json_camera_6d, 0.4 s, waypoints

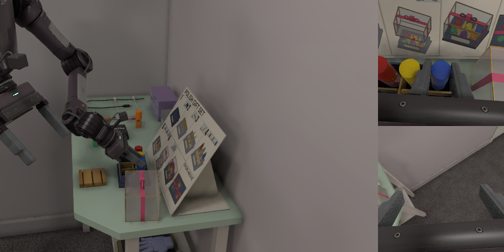R -278 35 779, 62 77 17, -24 39 -89, 110. L -159 114 1312, 71 56 43, 20 43 -88, 27. Base. Camera 741, 6 -91 -42
{"right": {"position": [-0.278, 0.035, 0.779], "rotation": [0.750, -0.503, -0.429, -0.242, 0.395, -0.886], "gripper": 0.110}, "left": {"position": [-0.159, 0.114, 1.312], "rotation": [0.679, -0.709, -0.189, 0.198, 0.425, -0.883], "gripper": 0.027}, "base": [0.000, 0.000, 0.000]}

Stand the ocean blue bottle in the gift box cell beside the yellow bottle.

{"right": {"position": [-0.278, 0.035, 0.779], "rotation": [0.750, -0.505, -0.429, -0.242, 0.394, -0.887], "gripper": 0.110}, "left": {"position": [-0.159, 0.115, 1.312], "rotation": [0.674, -0.716, -0.181, 0.210, 0.421, -0.882], "gripper": 0.042}, "base": [0.000, 0.000, 0.001]}
